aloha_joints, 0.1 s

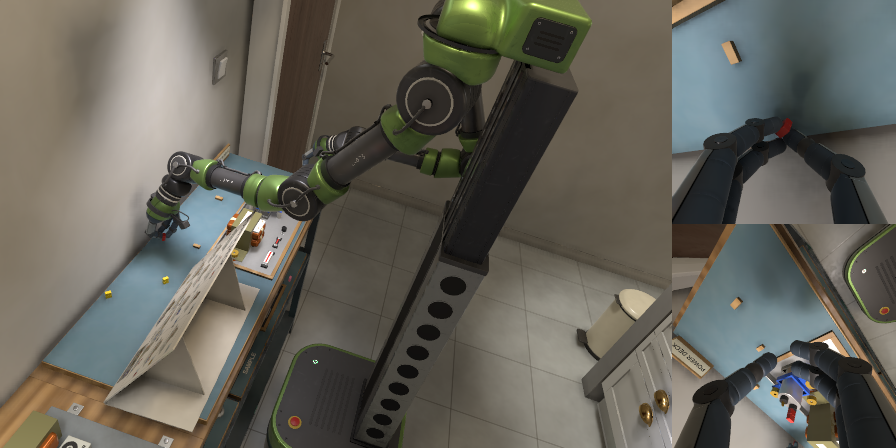R joints 1 -37 123 -35 -36 -124, 359 -261 143, 34 0 -94, -79 54 -29, 13, tips 0 -16 146, 12 15 147, -12 14 146. L joints -14 26 53 -34 -67 -84, 656 116 70, 15 -19 -97, 38 92 -12, 0, tips 0 8 145, 12 -10 147, -12 -4 146. Torso joints 832. Base. Camera 132 1035 1021, 6 -78 -62, -95 -24 21
[-0.242, 0.458, 0.931, -0.594, -1.173, -1.460, 0.00, 0.000, 0.008, 0.145, 0.012, -0.010, 0.147, -0.012, -0.004, 0.146, 0.013, -0.644, 2.152, -0.613, -0.633, -2.172, 0.10, 0.000, -0.016, 0.146, 0.012, 0.015, 0.147, -0.012, 0.014, 0.146, 0.832, 0.000, 0.000, 0.000]

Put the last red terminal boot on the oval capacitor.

[-0.372, 0.359, 1.165, -0.565, -1.312, -1.535, 0.00, 0.000, 0.004, 0.144, 0.012, -0.003, 0.145, -0.012, -0.003, 0.146, 0.014, -0.644, 2.152, -0.613, -0.632, -2.173, 0.10, 0.000, -0.016, 0.146, 0.012, 0.016, 0.147, -0.012, 0.015, 0.147, 0.832, 0.000, 0.000, 0.000]
